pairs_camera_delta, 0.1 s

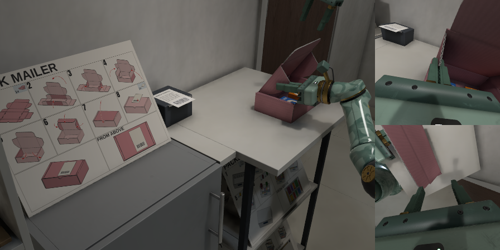R 399 -329 1159, -24 79 57, -58 -58 57, 62. L 288 -120 1113, -79 -18 59, 60 -44 67, 2. Base. Camera 542, -1 -87 -49

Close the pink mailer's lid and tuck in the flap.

R: position x=-51 y=+25 z=-23 rotation rx=+1.9 ry=-4.8 rz=-9.1 grip=+4 | L: position x=-1 y=+1 z=+1 rotation rx=-0.4 ry=-0.3 rz=+0.0 grip=-2
